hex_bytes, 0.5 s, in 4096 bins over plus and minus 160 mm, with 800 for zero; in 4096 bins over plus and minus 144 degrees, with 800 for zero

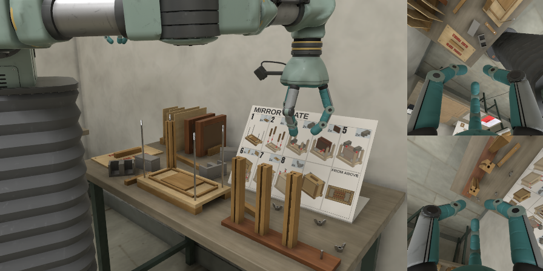R 208 161 656, 0 100 0, 69 0 72, 41, tips 0 -28 146, 24 14 147, -25 14 147. L -311 -41 1191, 0 100 0, 44 0 -90, 34, tips 0 25 147, 22 -13 147, -22 -12 147. Base. Camera 1261, 0 26 97, 100 1 0

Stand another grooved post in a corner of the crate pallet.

8067E5A30800800800B4B8007F680C80F8017FF8008008008037FF801800800800C1E800800800800800800800800800800800800
